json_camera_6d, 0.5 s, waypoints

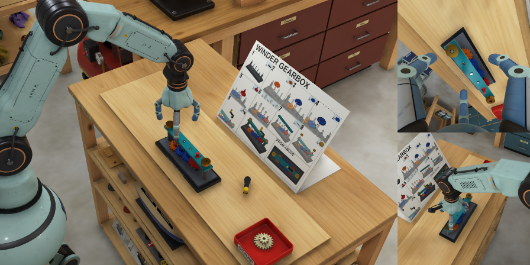R -66 -27 1599, -3 72 69, 86 37 -35, 106, tips 0 -64 147, 52 30 147, -52 30 147. Base. Camera 1222, 2 -72 -69
{"arm": {"position": [-0.066, -0.027, 1.599], "rotation": [0.506, -0.588, 0.631, 0.862, 0.366, -0.350], "gripper": 0.106, "thumb": [0.000, -0.064, 0.147], "index": [0.052, 0.030, 0.147], "middle": [-0.052, 0.030, 0.147]}, "base": [0.000, 0.000, 0.000]}

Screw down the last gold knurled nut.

{"arm": {"position": [-0.042, -0.004, 1.572], "rotation": [-0.439, -0.628, 0.643, 0.898, -0.287, 0.333], "gripper": 0.068, "thumb": [0.000, -0.048, 0.147], "index": [0.032, 0.018, 0.147], "middle": [-0.032, 0.018, 0.147]}, "base": [0.000, 0.000, 0.000]}
